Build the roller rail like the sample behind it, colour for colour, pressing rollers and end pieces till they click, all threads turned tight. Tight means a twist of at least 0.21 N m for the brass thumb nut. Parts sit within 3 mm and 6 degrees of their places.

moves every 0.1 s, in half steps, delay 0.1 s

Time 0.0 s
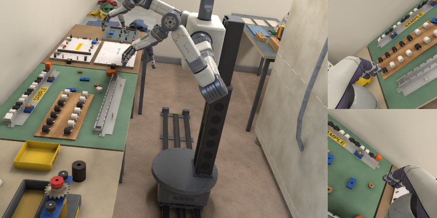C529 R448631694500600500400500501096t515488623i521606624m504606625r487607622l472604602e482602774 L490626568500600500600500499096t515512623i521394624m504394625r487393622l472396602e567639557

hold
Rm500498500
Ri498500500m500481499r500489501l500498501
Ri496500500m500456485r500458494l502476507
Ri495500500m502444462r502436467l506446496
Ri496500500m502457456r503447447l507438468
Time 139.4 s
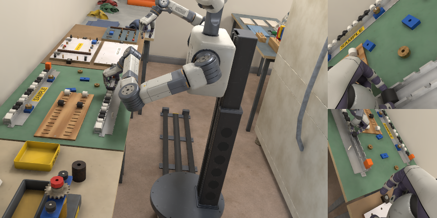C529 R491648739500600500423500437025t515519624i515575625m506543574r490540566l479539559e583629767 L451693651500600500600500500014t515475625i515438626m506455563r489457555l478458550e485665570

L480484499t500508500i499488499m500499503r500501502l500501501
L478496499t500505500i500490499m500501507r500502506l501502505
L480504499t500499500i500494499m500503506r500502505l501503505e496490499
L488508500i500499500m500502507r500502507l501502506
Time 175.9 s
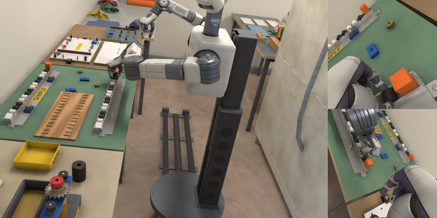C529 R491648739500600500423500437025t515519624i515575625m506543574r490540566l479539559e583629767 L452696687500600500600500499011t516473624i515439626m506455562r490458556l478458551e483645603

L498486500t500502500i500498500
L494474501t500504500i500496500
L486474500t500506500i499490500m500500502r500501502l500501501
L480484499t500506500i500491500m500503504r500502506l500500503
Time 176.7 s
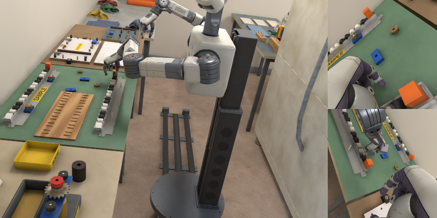C529 R491648739500600500423500437025t515519624i515575625m506543574r490540566l479539559e583629767 L446692687500600500600500499021t515478624i515428626m506456570r490459561l479460557e483643604

L502520500m500500502r500500502l500500502
L502526500m500500502r500500502
L500534498m500501503r500500502l501501502e502510504
L498542498m500500502r500500502
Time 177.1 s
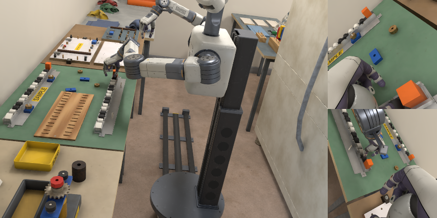C529 R492647739500600500423500437025t515519624i515575625m506543574r490540566l479539559e583629767 L447693687500600500600500499018t515475623i515428626m506457573r490460564l478461559e483643604

L496542499t500503502m500500502r500500502
hold
L494542497496498501500t501505503
Lt501506503
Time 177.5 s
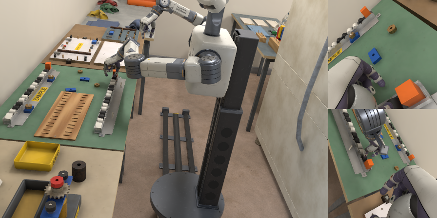C529 R492647738500600500423500437025t515519624i515575625m506543574r490540566l479539559e583629767 L447694687501600501600499499016t514474623i515428626m506457574r490460566l479461560e483643604

Lt502507503
L494538497t502514503i500494500
L493520495t503530501i500482500
L489498491t503538499i500479500
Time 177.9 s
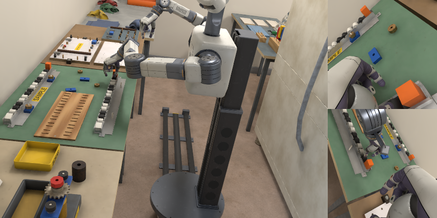C529 R492648739500600500423500437025t515519624i515575625m506543574r490540566l479539559e583629767 L447693687502600500600498500022t516476624i515422626m506457574r490460566l479461560e483643604

L475478477499494504500t501541496
L454460460501488504500t499523496i500494499
L436464440500484502500t498497500
L425486431500482502500t498487502e485484464
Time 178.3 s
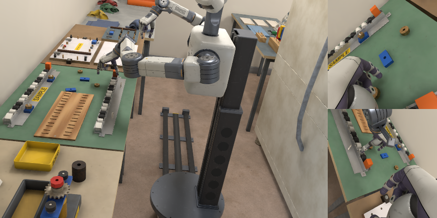C529 R491648739500600500423500437025t515519624i515575625m506543574r490540566l479539559e583629767 L438688680501600500600499506065t516513622i515407625m506457574r490460566l479461560e481640599

L416500428500480502500t499487502e487488465
L416502430500480500500
L420500430500480500500
L422500429500482500500
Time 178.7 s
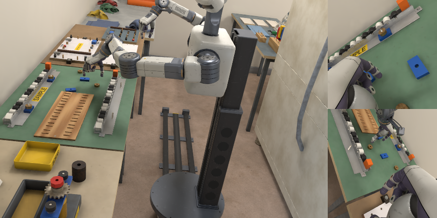C529 R491648739500600500423500437025t515519624i515575625m506543574r490540566l479539559e583629767 L421688665501600500598499520053t515500624i515407625m506457574r490460566l479461560e479639593

L420500430500482502500
L420506430500480502500
L429524437500482500500
L443544449500486500500
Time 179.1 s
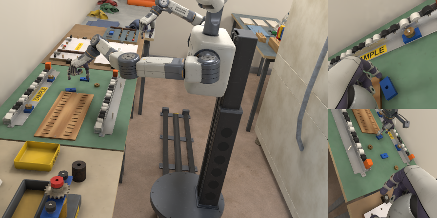C529 R491648739500600500423500437025t515519624i515575625m506543574r490540566l479539559e583629767 L405689651501600500594499533053t515500624i515407625m506457574r490460566l479461560e479639592

L466554470
L484548488500496502500
L496528499
L500512500
